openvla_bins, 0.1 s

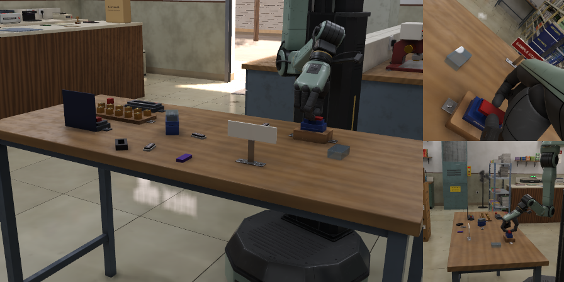R 286 -60 1381, -5 96 29, -53 22 -82, 6, tips 23 38 128, 24 72 131, 8 54 76, -14 52 67. Base. Camera 403, 1 -96 -29

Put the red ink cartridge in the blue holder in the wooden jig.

129 129 128 128 128 128 0 128 128 128 128 128 128 128 128 128 128 128 128 128 128 128
